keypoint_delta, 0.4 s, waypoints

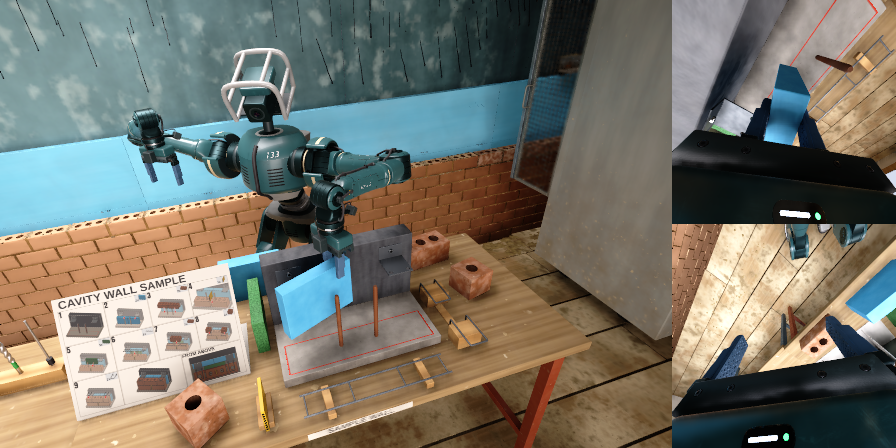R -619 456 1144, 0 100 -1, 92 -1 -38, 110. L -45 562 729, 0 100 0, 62 0 -78, 36. Base. Camera 1555, -4 51 86, 100 7 0

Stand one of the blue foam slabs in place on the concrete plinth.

L500574500498499503504499496
